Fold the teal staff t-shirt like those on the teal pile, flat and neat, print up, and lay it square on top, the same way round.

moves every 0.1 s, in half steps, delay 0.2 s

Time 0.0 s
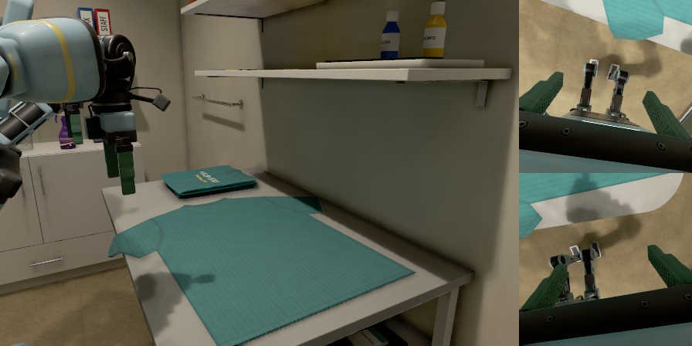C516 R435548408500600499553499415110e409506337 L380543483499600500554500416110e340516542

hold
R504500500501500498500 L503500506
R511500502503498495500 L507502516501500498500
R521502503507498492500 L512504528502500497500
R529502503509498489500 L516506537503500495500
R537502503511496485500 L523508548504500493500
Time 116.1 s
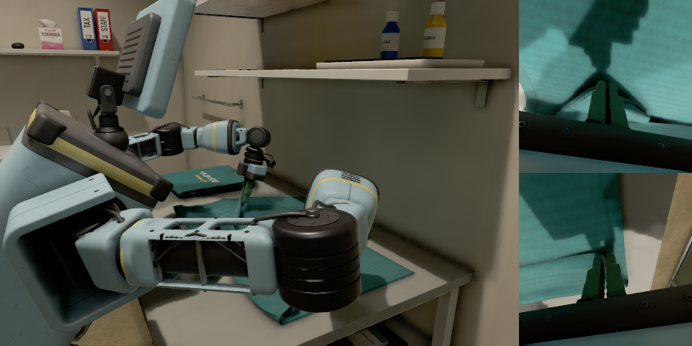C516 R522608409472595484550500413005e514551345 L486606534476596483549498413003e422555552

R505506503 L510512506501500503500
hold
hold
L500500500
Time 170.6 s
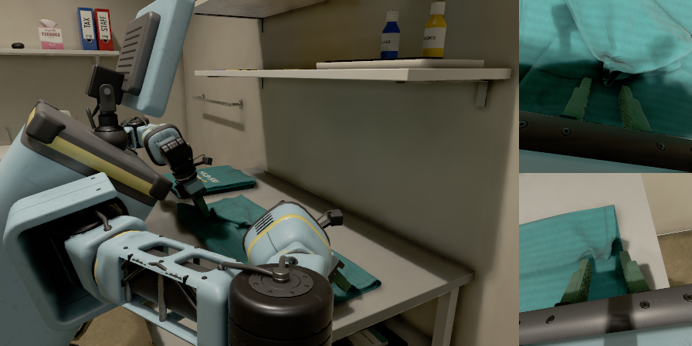C516 R540606418558574533549500413040e502557323 L455607513529594516550500413040e392551565

R475482483490500517500 L496484495491500516500
R477480487491500516500 L496478495491500516500
R480482486491500516500 L497474494491500516500
R482482487491500516500 L497472494491500516500
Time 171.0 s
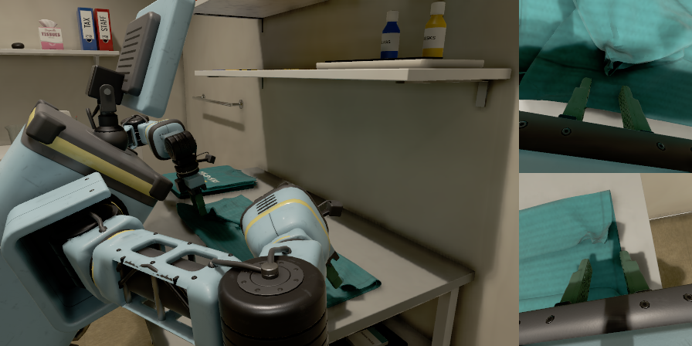C516 R534601414548583528550500413040e501555322 L453604512518598510550500413040e393549565

R484482488491500516500 L497470494491500516500
R487484490490500513500 L499470495492500514500
R492488493492500509500 L499476495494500510500
R496492495495500509500 L500484496496500507500
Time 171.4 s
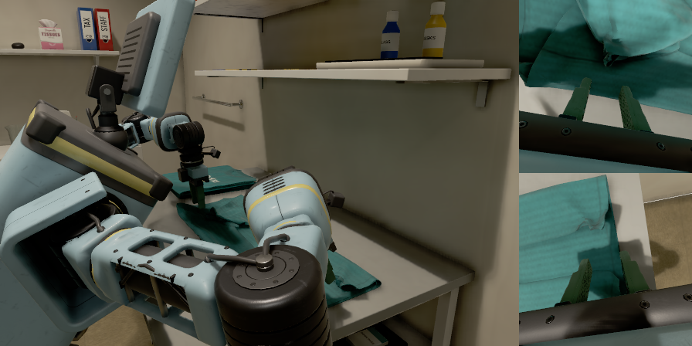C516 R529597411537590522550500413040e501552323 L452597510505600503550500413040e396546563

L501492498
L500498500499500502500
hold
hold
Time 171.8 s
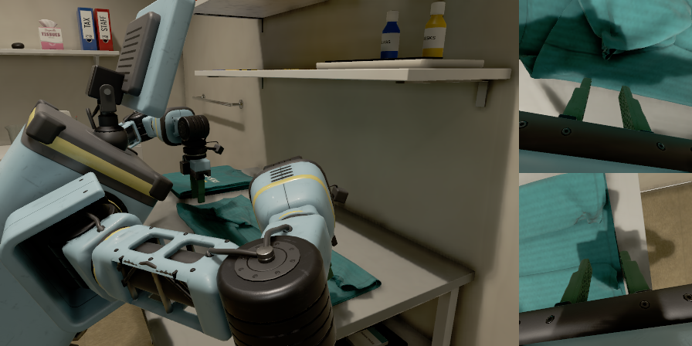C516 R528595410532593519550500413040e502551324 L452594509500600500550500413040e397545563

R499500502
R498500503 B500499500
R498500503 B500498500
R497500505 B500496500
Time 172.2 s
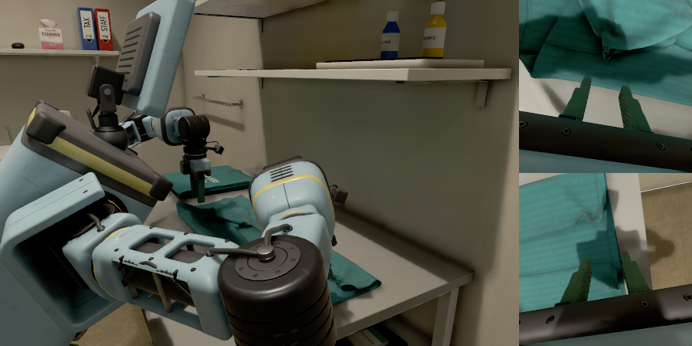C516 R528595410533593519550500413040e502551324 L452594509500600500550500413040e397545563

R495500509 B500495500
R494500510 B500494500
R493500512 B500493500
R492500514 B500492500
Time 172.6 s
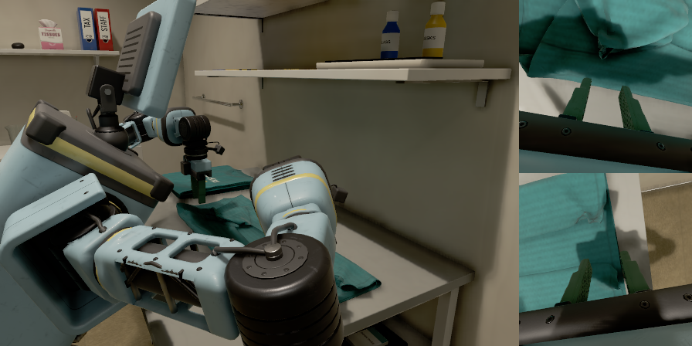C516 R528595410533593519550500413040e504550324 L453594508500600500550500413040e398545562

R492500514 B500491500
R491500516 B500491500
R489500519 B500490500
R487500523e511488520 B500488500
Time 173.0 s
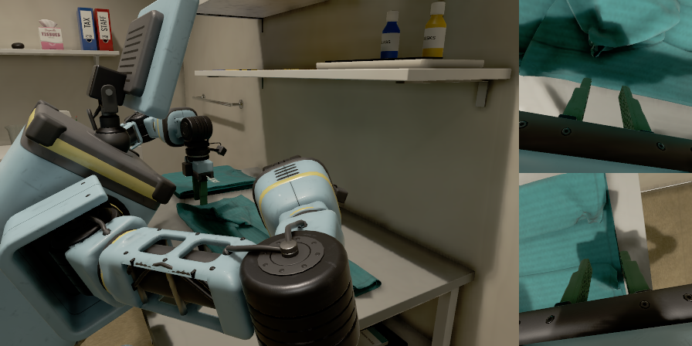C516 R528595410533593519550500413040e507549323 L454594505500600500550500413040e399545559

R487500523e511484525 B500487500
R488500521 B500487500
R486500524 B500486500
R485500526 B500485500
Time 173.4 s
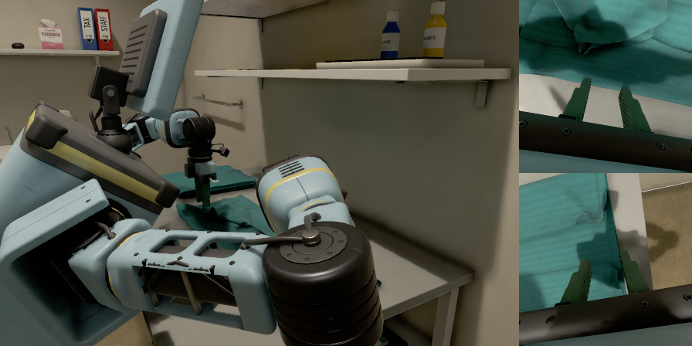C516 R528595410533593519550500413040e512547324 L457594500500600500550500413040e402545554

R485502526 B500485500
R482502527 B500484500
R481500529 B500484500
R484498528 B500484500
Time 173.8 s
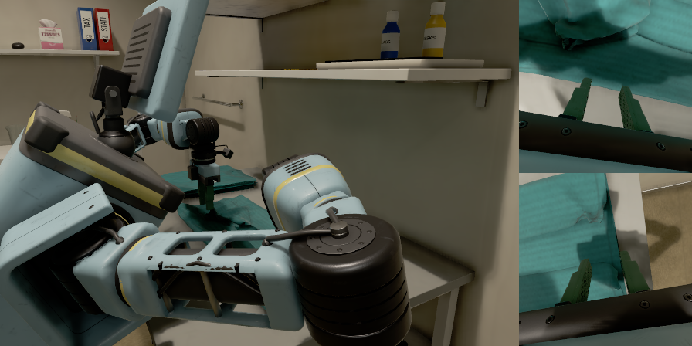C516 R528595411533593519550500413040e518545324 L460594494500600500550500413040e405545549

R486500529 B500484500
R483500529e509482537 B500483500
R483500529 B500483500
R483500529 B500483500
